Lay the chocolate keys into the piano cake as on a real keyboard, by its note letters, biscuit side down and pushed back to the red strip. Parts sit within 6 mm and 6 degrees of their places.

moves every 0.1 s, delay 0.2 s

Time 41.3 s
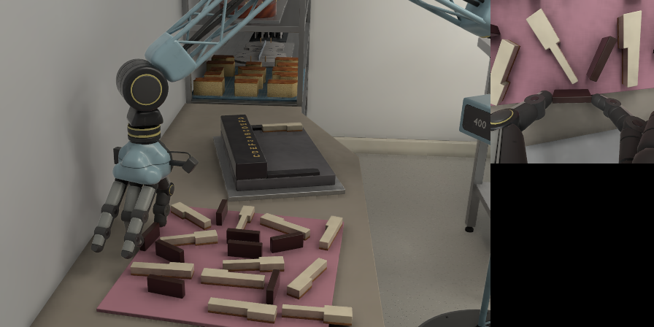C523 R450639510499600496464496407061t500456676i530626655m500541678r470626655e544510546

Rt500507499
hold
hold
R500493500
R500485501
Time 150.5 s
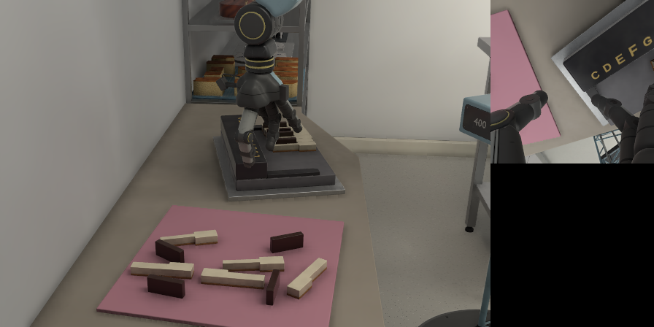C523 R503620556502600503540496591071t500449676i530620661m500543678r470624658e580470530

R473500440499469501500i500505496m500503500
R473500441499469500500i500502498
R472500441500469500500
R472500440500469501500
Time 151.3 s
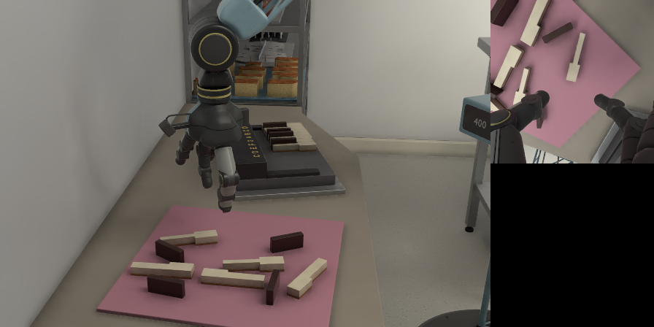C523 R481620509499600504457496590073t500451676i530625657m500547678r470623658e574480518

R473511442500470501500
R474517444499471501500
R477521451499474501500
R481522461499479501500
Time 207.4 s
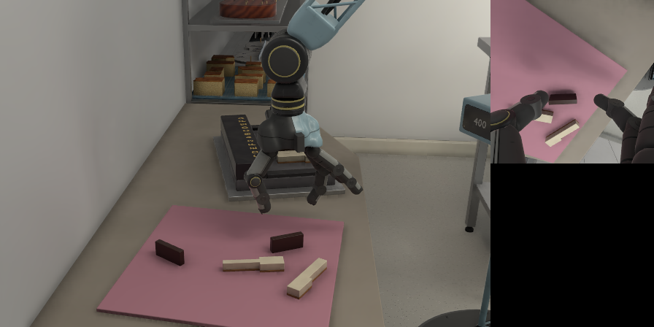C523 R517629509504600502596495527073t500450676i530623658m500546678r470625657e593476497

R498504493
R500501498
hold
hold
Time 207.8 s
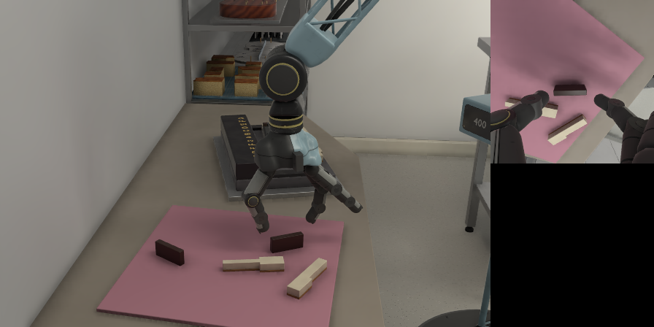C523 R517631504504600501596495528073t500450676i530625657m500546678r470624657e592478494

R499505499500499500500
R498511498
R498515498
R499515500
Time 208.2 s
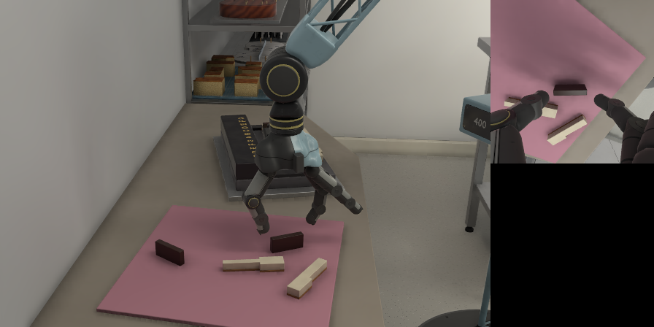C523 R516634503504600501596496529073t500450676i530625657m500546678r470624657e591479494

R500512500
R500508500
R500504500
hold
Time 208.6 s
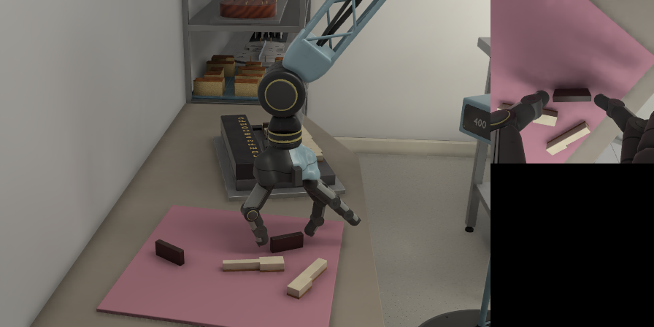C523 R516639503504600501596495529073t500450676i530625657m500546678r470624657e588482493

hold
Rt500507500i500501499m500494500r500502498
Rm500495500
Rm500495500
Rm500495500
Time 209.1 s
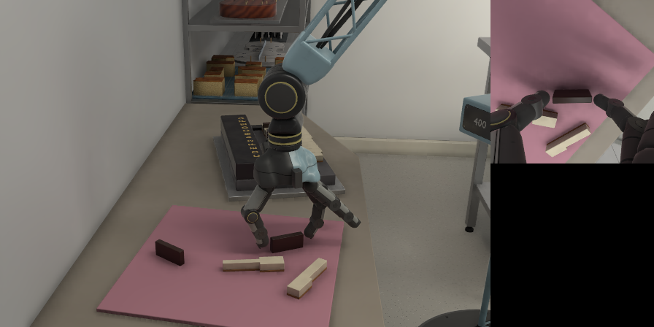C523 R516639503504600501596496529065t500454676i530626656m500543678r470626656e588482493

Rt500502500m500495500
Rt500503499
Rt500505499
Rt500506499
Rt500507499
Rt500507500
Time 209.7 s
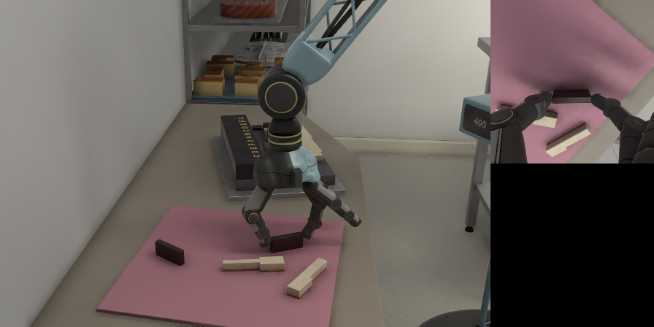C523 R516639503504600501596496529061t500457676i530626656m500541678r470626655e588482493

hold
hold
R500494500
R500486500
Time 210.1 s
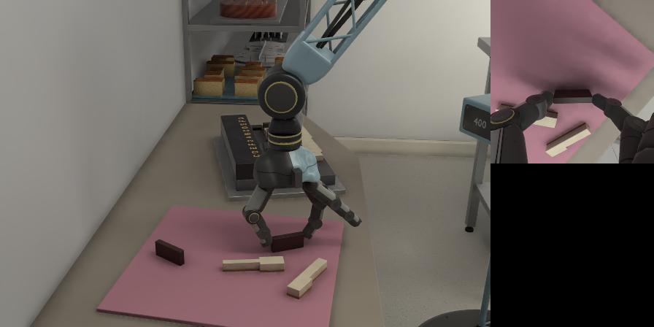C523 R516639503504600501596496529060t500459676i530626656m500543679r470626655e588482493

R501473502
R501464506
R502463516500501500500
R503469527500502500500
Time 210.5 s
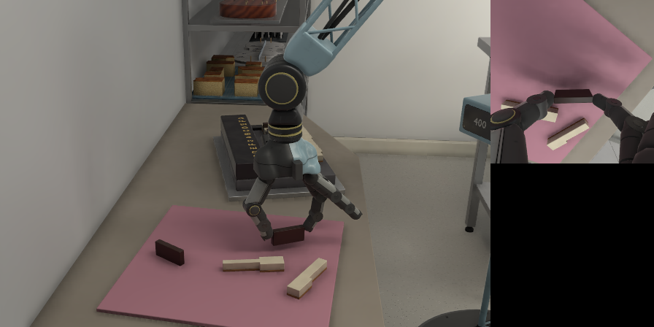C523 R516631504504600501596496529060t500459676i530626656m500543679r470626655e593477495

R504481541500503500500
R505491552500504500500
R507498560500504499500
R507499563500504499500
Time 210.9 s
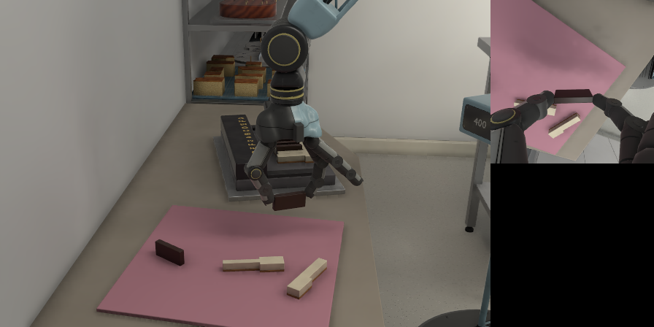C523 R518620517504600501597496526060t500459676i530626656m500543679r470626655e596470504

R507500565501505500500
R507500565501505500500e489495529
R508500564501505500500
R508499564500505500500
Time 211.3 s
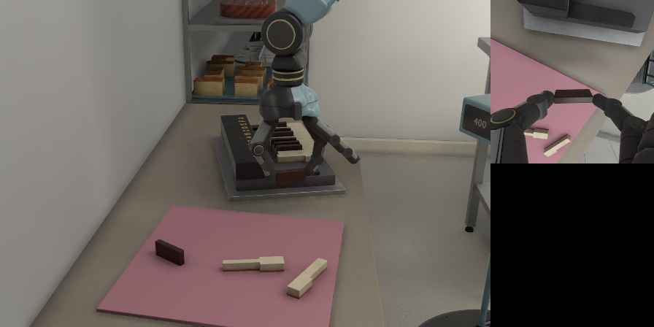C523 R520620544504600501598496520060t500459676i530626656m500543679r470626655e591467516

R507500563500504500500
R506501561501504499500
R506504553501504499500
R505506542501503500500
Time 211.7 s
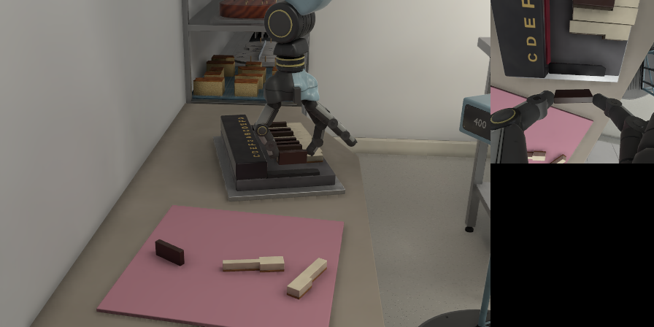C523 R523620567504600500599496514060t500459676i530626656m500543679r470626655e587467526

R504506529501502500500
R502504518
R501502508501501500500
hold
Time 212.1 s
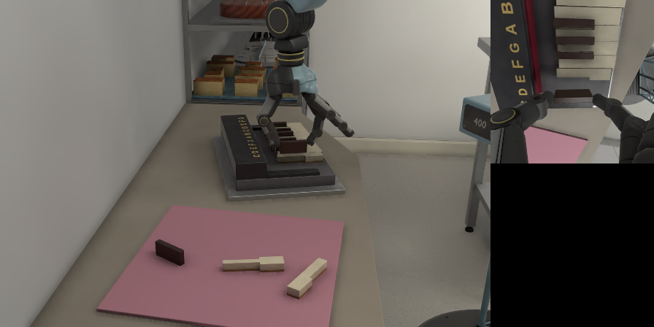C523 R525622586505600500599496509060t500459676i530626656m500543679r470626655e581469534

hold
hold
hold
hold
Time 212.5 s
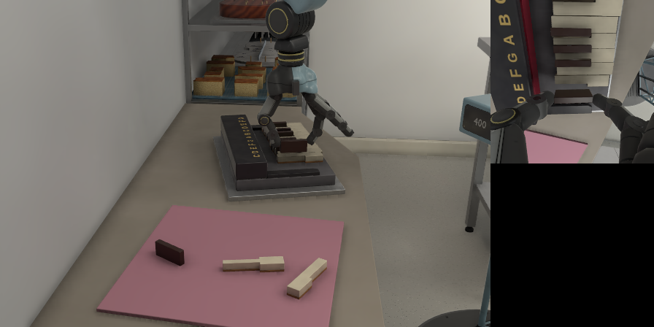C523 R525623588504600501600495508060t500459676i530626656m500543679r470626655e581469535

R498504499
R496509498500500499500
R496514498
R498515499
R500513500
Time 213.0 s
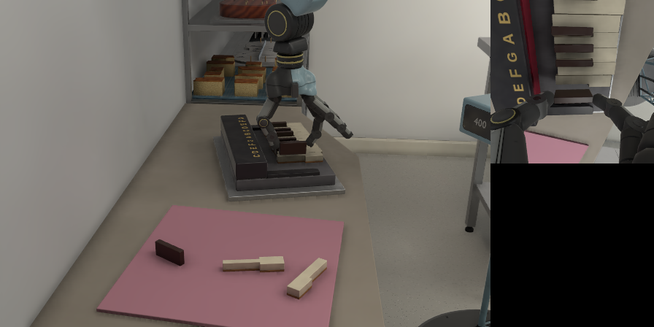C523 R524625587505600501599495509060t500459676i530626656m500543679r470626655e578472534

R500510500
R500506500
R501503500
R501501500
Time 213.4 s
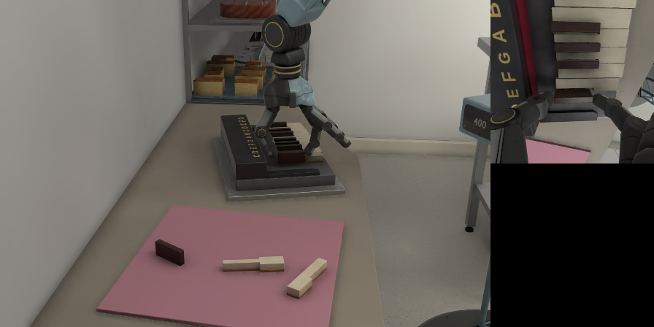C523 R524630587506600501599494509060t500459676i530626656m500543679r470626655e575474534

hold
hold
Rt500490500m500506500
Rt500489500m500507500
Rt500488501m500507501
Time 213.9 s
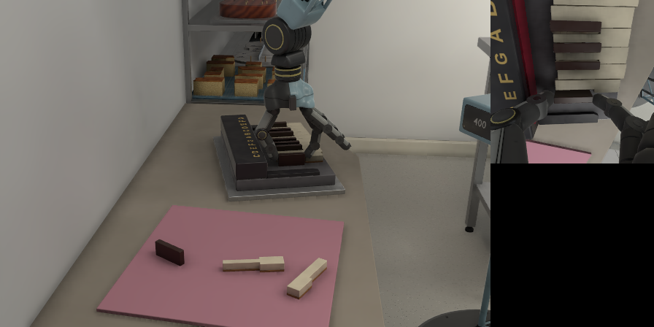C523 R524631587505600501599495508061t500459676i530626656m500543679r470626655e574474535

Rt500494500m500503500
Rt500498500m500500499
Rt500500499m500498499
Rt500501498
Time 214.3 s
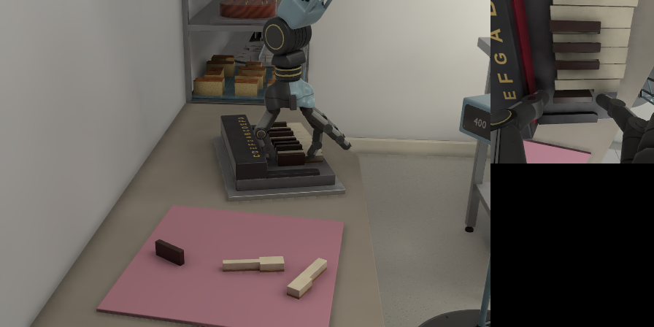C523 R524631587505600501599495508076t500450677i530626656m500550679r470626655e575474535

Rt500501498
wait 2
R500493500t500495501i500499501m500503500r500498502
R500486500499499500500t500492501m500506500
R500477499499497500500t500489501m500509500
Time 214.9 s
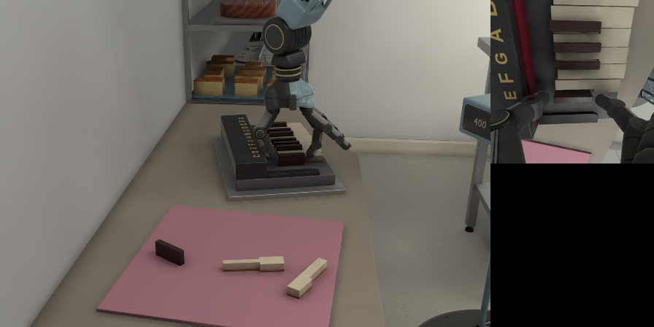C523 R524631587505600501599495508073t500452675i530626656m500548678r470626655e575474535

R499474497500494500500t500488501m500511500
R498480491500486500500t500487500m500512499
R496490486500476500500t500487500m500512500
R495497481500465500500m500509500
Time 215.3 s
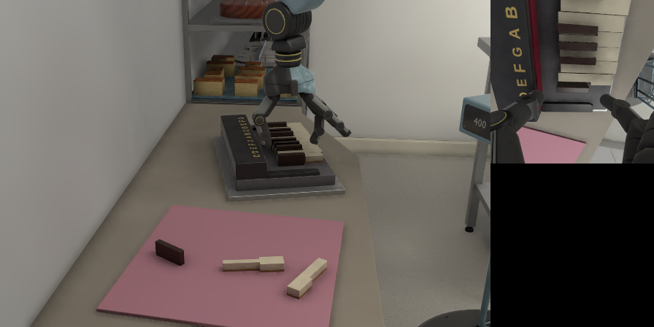C523 R524621585505600501598495519098t500438676i530625656m500560678r470625657e582468534

R493499475500456500500
R494499471500451500500
R493500471500449500500
R493500471500449500500
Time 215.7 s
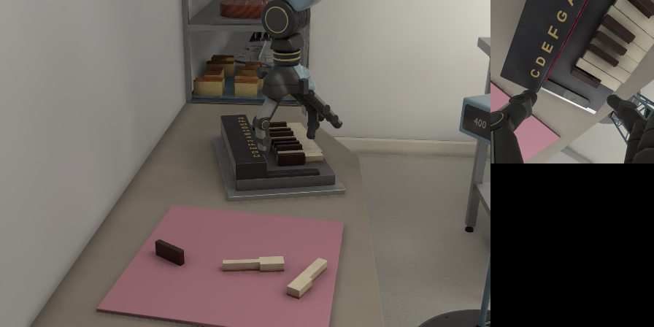C523 R521620576504600504570495572115t500430676i530625656m500569678r470624657e586465536

R493500470500449500500
R493500470499448500500
R494499471499448500500
R494500471499449500500
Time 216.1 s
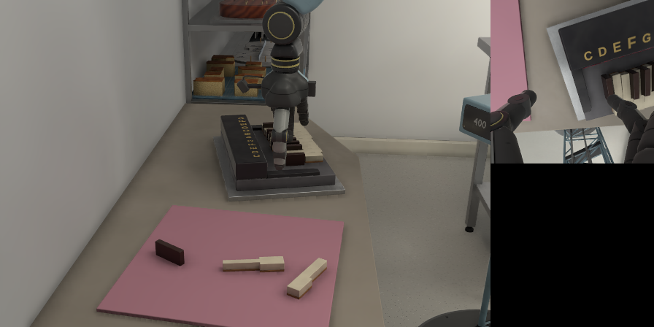C523 R518620563501600505501495600116t500429676i530625657m500569678r470624657e589463538

R493500470499449500500
R493500471499448500500
R493499471499448500500e499499516
R493499471499449500500e498500517
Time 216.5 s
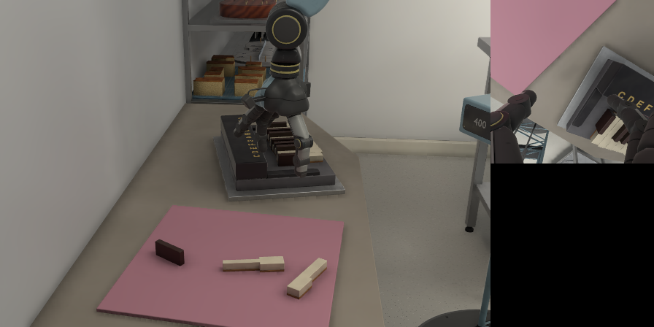C523 R516620551497600504431495573116t500429676i530625657m500569678r470624657e590462543

R493500471499449500500
R493500471499448500500
R493500471500448500500
R493500472500449500500
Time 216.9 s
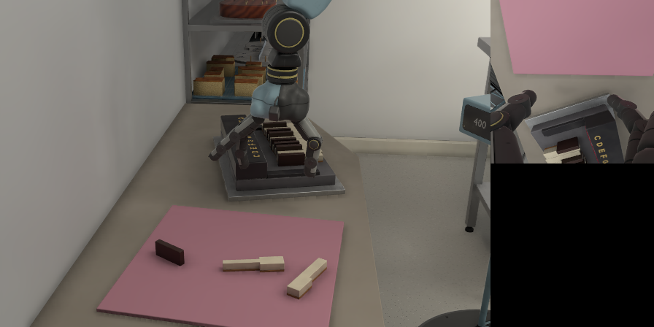C523 R513620540496600501401496514116t500429676i530625657m500569678r470624657e589462547

R493500471499449500500
R492500471499449499500
R492500471500448500500
R492500471500448500500
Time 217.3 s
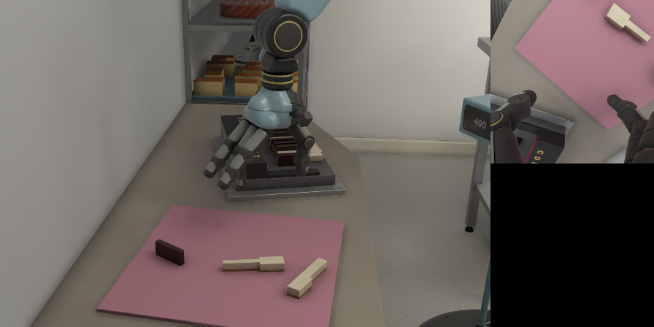C523 R510620528497600498419496442116t500429676i530625657m500569678r470624657e586464552

R493500471500449500500
R493500471500449500500
R493500471500448500500
R493500471499448500500
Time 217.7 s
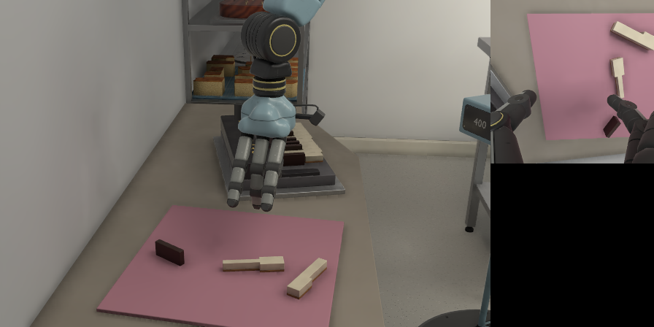C523 R507620516499600497481497402116t500429676i530625657m500569678r470624657e579468556

R492500471499449500500
R493502471500449500500
R493504470500448501500
R493509470500449501500
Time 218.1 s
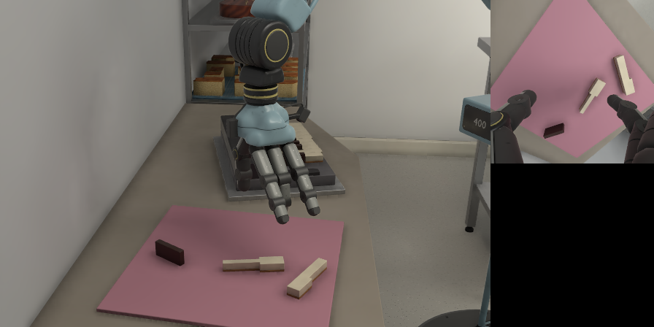C523 R504620503502600498554497416116t500429676i530625657m500569678r470624657e571475560

R493515472500451501500e472529504
R494521475500456500500e472531502
R495523480499464500500
R497518486499475501500
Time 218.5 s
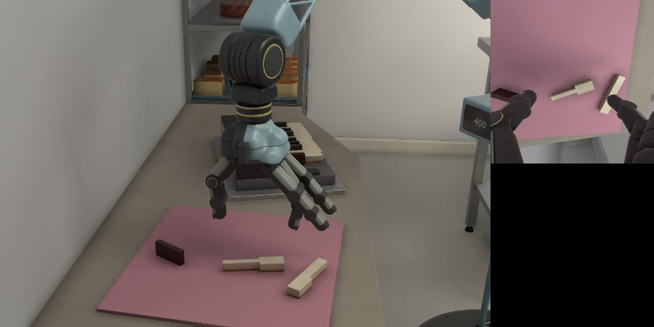C523 R501626490503600500598497482116t500429676i530625657m500569678r470624657e558488562

R499511491500485501500
R500504496
hold
R500500500499500500500
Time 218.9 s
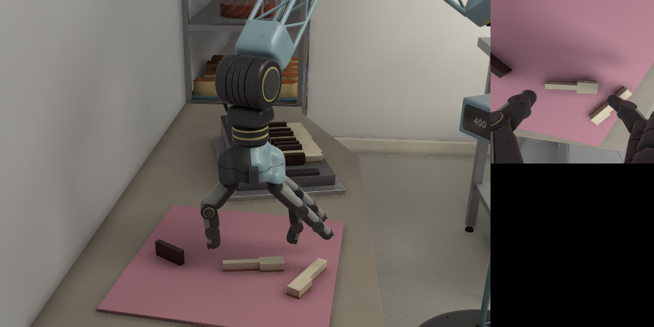C523 R500631486503600501600497508116t500429676i530625657m500569678r470624657e553494561

hold
R499500500500500500500
R500501500
R500507501
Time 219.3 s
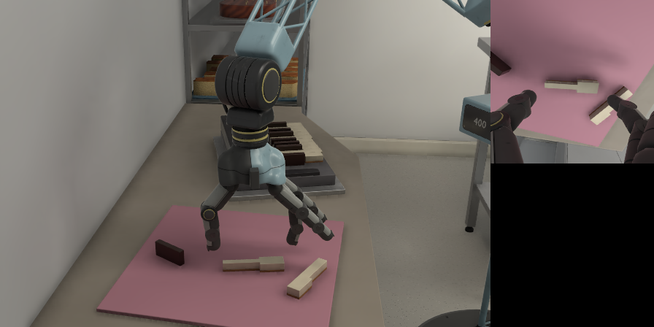C523 R500632486503600500600497508116t500429676i530625657m500569678r470624657e553495561

R500515503
R500521503500500501500
R500522501
R500518500
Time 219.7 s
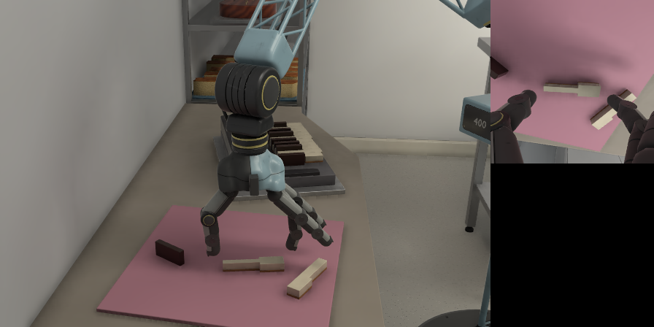C523 R500637486502600500600498508116t500429676i530625657m500569678r470624657e551497560

R500512500
hold
hold
R500500500
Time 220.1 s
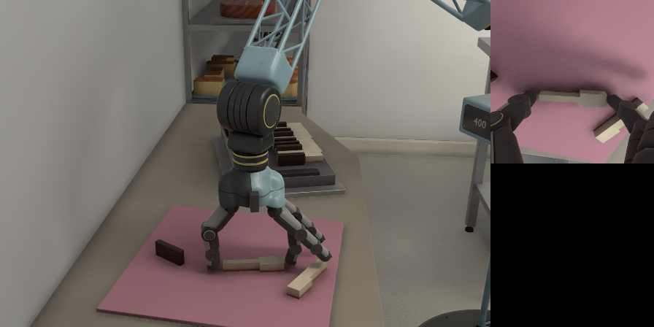C523 R500642486502600500600498508116t500429676i530625657m500569678r470624657e550500559

hold
Rt500506500i500501499m500494500r500502498
Rm500493501
Rm500493501
Rt500505500m500493501
Rt500506500m500493500
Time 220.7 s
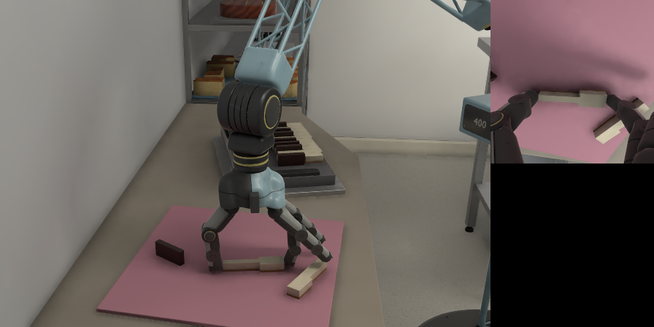C523 R500642486502600500600498508109t500433676i530626656m500565678r470626656e550500559

Rt500508501
Rt500510501
Rt500511501
hold
Rm500492501
hold
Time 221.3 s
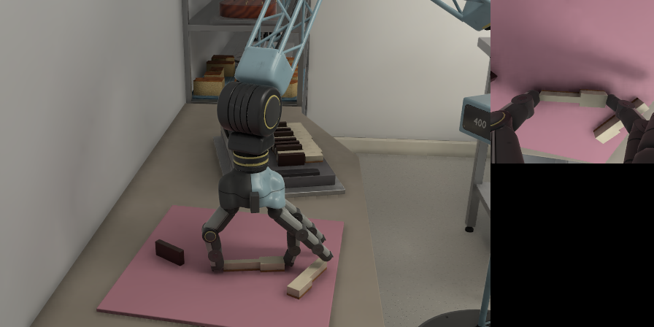C523 R500642486502600500600498508105t500437676i530626656m500565678r470626655e550499559

hold
hold
R500494500
R500486501
R501472503
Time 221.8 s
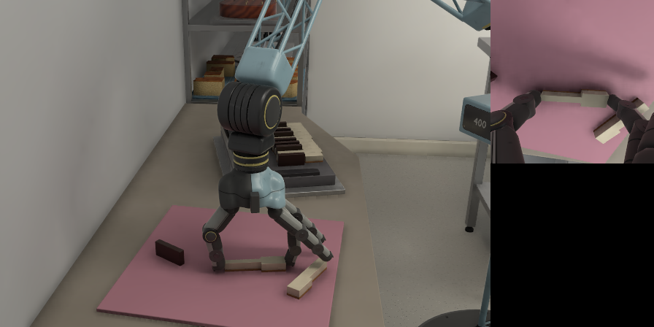C523 R500642486502600500600498508105t500438676i530626656m500567678r470626655e550499559

R502461507
R505457516
R509462527500499499500
R513473541
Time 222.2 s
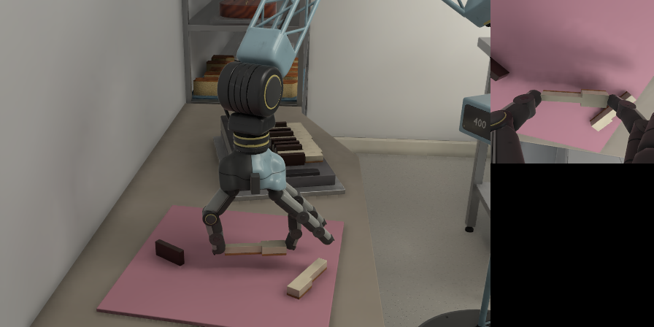C523 R500630488501600500600498508105t500439677i530626656m500567678r470626655e557490564

R516485552500498499500e526480537
R519494559e526482539
R520499562500499500500e527484538
R521500563500499500500
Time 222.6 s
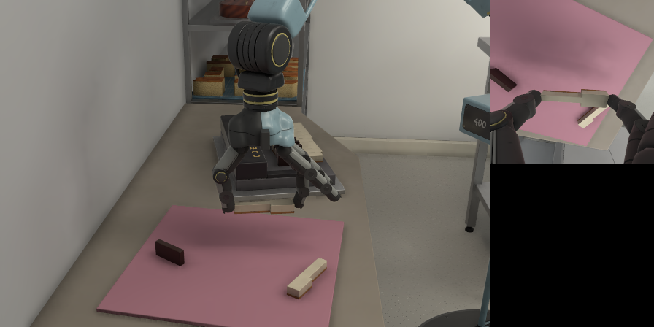C523 R505620503502600500599498510105t500439677i530626656m500567678r470626655e565483574

R521500564
R520500563501498499500
R520500562
R520500563
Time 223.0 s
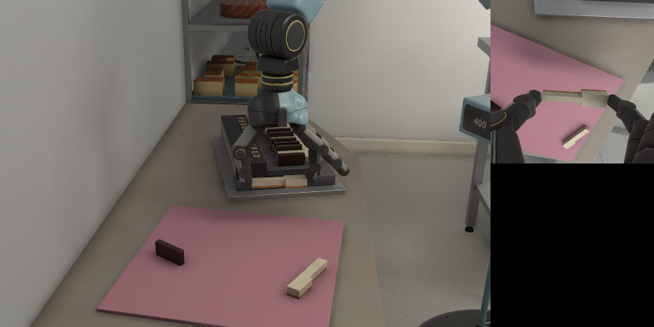C523 R514620530502600500599498511105t500439677i530626656m500567678r470626655e577476589

R521499564500499499500
R521500562500498499500
R519502560
R517505552501499500500
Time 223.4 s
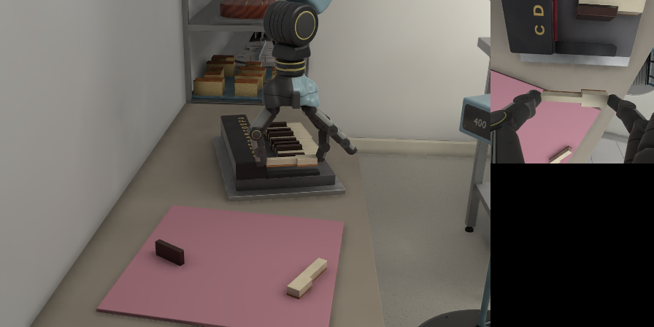C523 R522620556502600500599498514105t500439677i530626656m500567678r470626655e591471602

R514508542
R509508529
R505506518
R503503508
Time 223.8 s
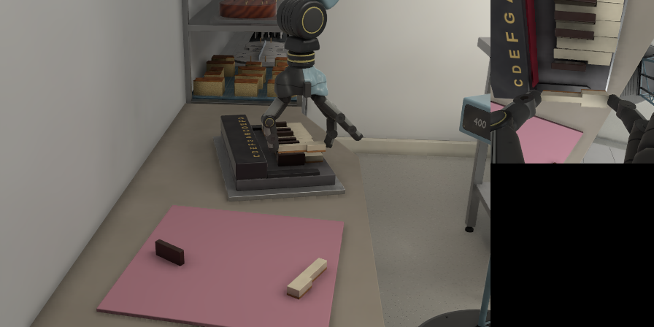C523 R529622579502600500599498516105t500439677i530626656m500567678r470626655e601470612

hold
hold
hold
R500505500500499500500
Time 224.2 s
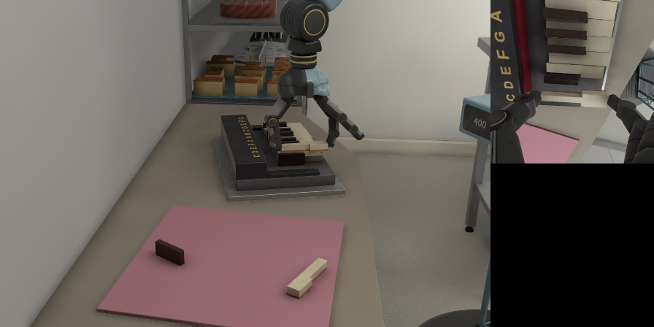C523 R531623583502600500599498516105t500439677i530626656m500567678r470626655e603470614

R501511500
R501516500499499499500
R500518502
R500518504500500500500
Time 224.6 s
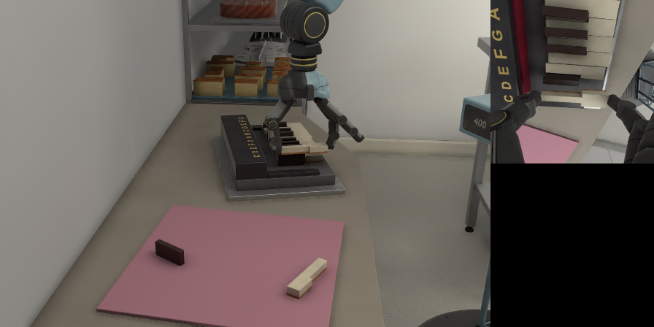C523 R531626583502600500599498517105t500439677i530626656m500567678r470626655e601472614

R499515504
R500509505
R499505506
R500502506
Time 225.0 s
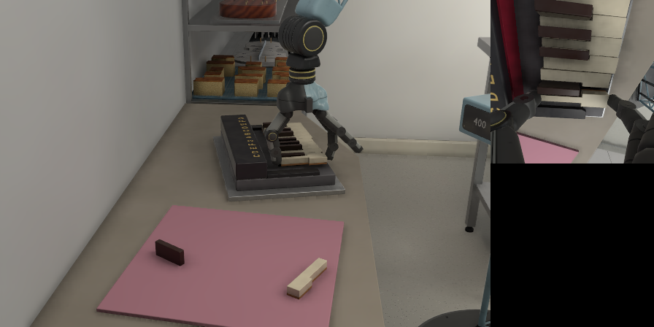C523 R531633585503600500598497517105t500439677i530626656m500567678r470626655e596476617

hold
R500500502
hold
hold
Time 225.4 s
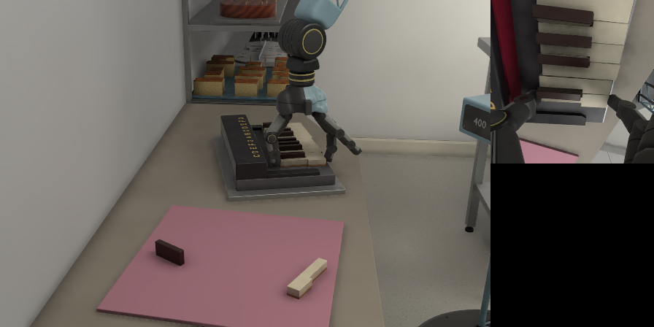C523 R531634587503600500599497517105t500439677i530626656m500567678r470626655e596477618

hold
Rt500494500m500504500
Rt500493499
Rt500491499m500505500
Rm500502500
Rt500496500m500500499
